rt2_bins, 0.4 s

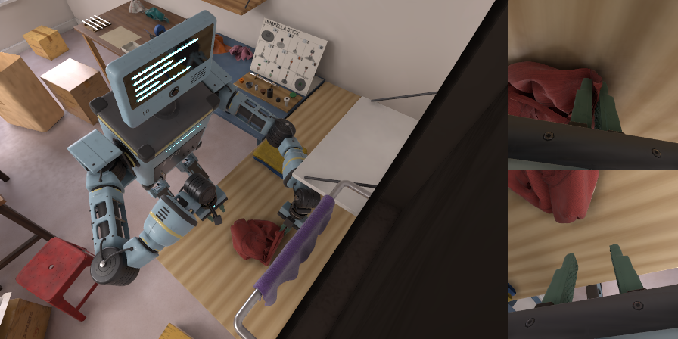R 394 -100 954, 0 13 -99, -15 -98 -13, 40. L 588 50 805, -16 -37 -92, 99 -3 -16, 5. Base. Camera 813 -345 1854, -39 43 -81, 77 63 -4

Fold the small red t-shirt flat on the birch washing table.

0 128 128 128 128 128 128 162 130 128 129 128 128 130 217 128 128 128
